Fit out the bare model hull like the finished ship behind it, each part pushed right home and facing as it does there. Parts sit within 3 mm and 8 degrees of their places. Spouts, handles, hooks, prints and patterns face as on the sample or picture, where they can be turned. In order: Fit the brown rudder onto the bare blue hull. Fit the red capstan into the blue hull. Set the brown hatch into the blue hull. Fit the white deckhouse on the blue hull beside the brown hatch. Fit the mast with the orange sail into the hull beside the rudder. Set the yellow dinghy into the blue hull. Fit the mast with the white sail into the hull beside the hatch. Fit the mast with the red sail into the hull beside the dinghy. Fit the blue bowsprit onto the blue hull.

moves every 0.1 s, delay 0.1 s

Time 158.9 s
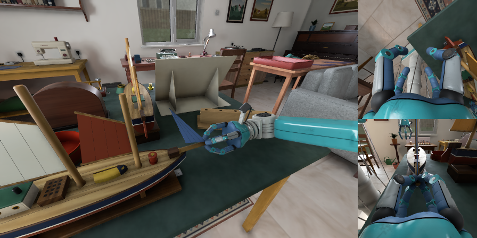C532 R522563316407501463475571566004t500492622i509500622m500509623r491500622e610532283 L401547242500600500446500584054t500533623i533500623m500466623r467500623e366472181 E472532

Rt499528477m499460458
Rt499528477m499460458
Rt499528477m498460458
R495498497t499528477m498460458
R497499498t499524482i466500468m498465468r535500468
R498499498t500510495i484500491m499484491r516500491
Rt500499500i500500501m500501500r499500500
R497498498t500498500i501500500m500502500r498500500
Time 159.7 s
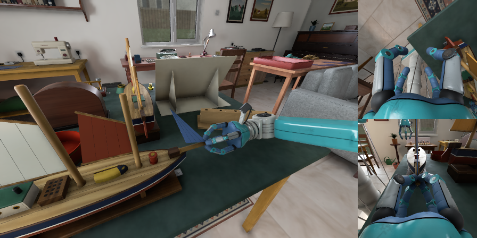C532 R523563317407501463475571566006t500491623i510500623m500510623r491500623e610532283 L401547242500600500446500584054t500533623i533500623m500466623r467500623e367472181 E472532

Rt500497499i502500499m500502499r498500499
Rt500497500i503500499m500503500r497500500
Rt500492500i508500500m500508500r492500500
Ri508500500r492500500
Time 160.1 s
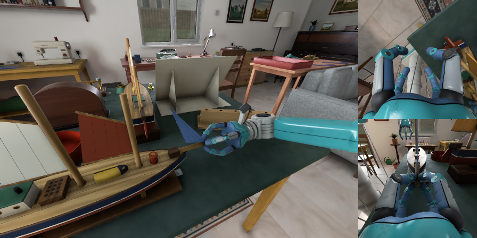C532 R522563316407501463474571566013t500487622i513500622m500513623r487500623e610532283 L401547242500600500446500584054t500533623i533500623m500466623r467500623e367472181 E472532

Ri505500501m500505500r494500500
Rr498500500
hold
Rt500500501
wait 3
R508499503 L494499496
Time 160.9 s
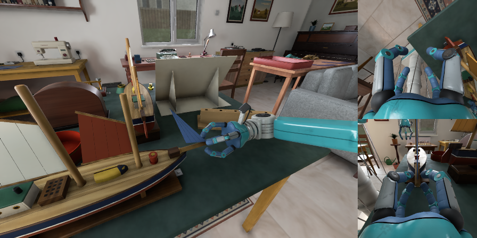C532 R522563316407501463474571566025t500481623i519500623m500519623r481500623e610532283 L401547242500600500446500584054t500533623i533500623m500466623r467500623e367472181 E472532

R515499506 L486499492
R518497507501500497500 L479499488
R518496507503500493500 L475499486
R516495506505500489500 L479499488
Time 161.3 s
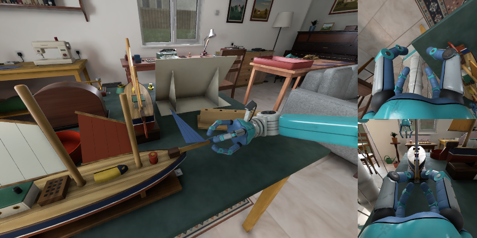C532 R528563319407505463477571566025t500481623i519500623m500519623r481500623e612530283 L394547238500600500446500584054t500533623i533500623m500466623r467500623e367469176 E472532

R513493506506500486500 L486498492
R512493506506500484500 L493498496
R511493505507500483500 L498499498
R511493505507500484500
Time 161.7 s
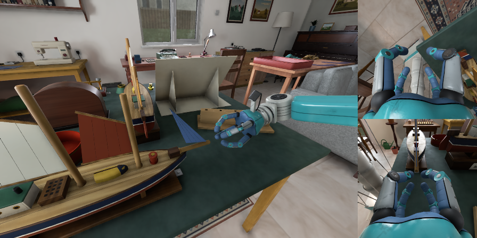C532 R534561322411528464492568573025t500481623i519500623m500519623r481500623e620521286 L389547235500600500446500584054t500533623i533500623m500466623r467500623e368466171 E472532

R511492506507500484500
R511492506507500484500e512468513
R511493505506500484500e510469512
R511493505506500483500
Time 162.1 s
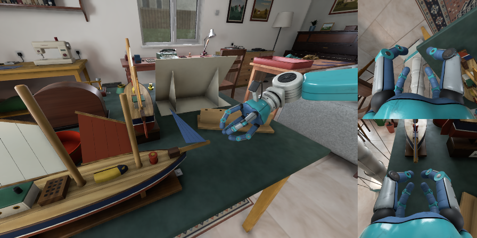C532 R539559325421553468508560580025t500481623i519500623m500519623r481500623e627508290 L389547235500600500446500584054t500533623i533500623m500466623r467500623e368466171 E472532

R510493505507500483500
R510493505507500484500
R510494504506500484500
R509495504506500483500
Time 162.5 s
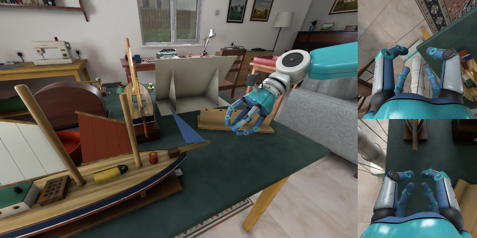C532 R544557327435572474521549584025t500481623i519500623m500519623r481500623e629496295 L389547235500600500446500584054t500533623i533500623m500466623r467500623e368466171 E472532

R508495505507500483500
R508495504507500484500 L500499500
R507496503507500484500
R507496503507500484500
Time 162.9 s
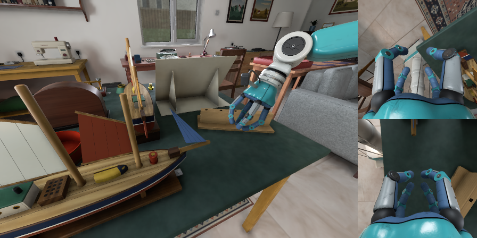C532 R549556329459589483532532589025t500481623i519500623m500519623r481500623e628487299 L389547235500600500446500584054t500533623i533500623m500466623r467500623e368466171 E472532

R506497503507500484500
R508498504506500483500
R509498504506501484500
R508500504506501486500
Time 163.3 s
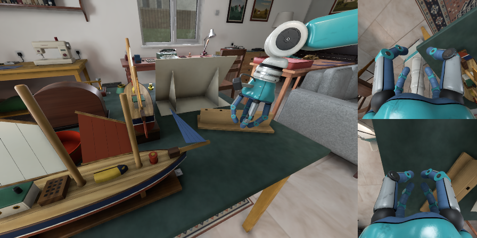C532 R552555331483598493538514591025t500481623i519500623m500519623r481500623e625485303 L389547235500600500446500584054t500533623i533500623m500466623r467500623e368466171 E472532

R506503503505500488500
R503504501504500491500
R500503500502500494500
hold
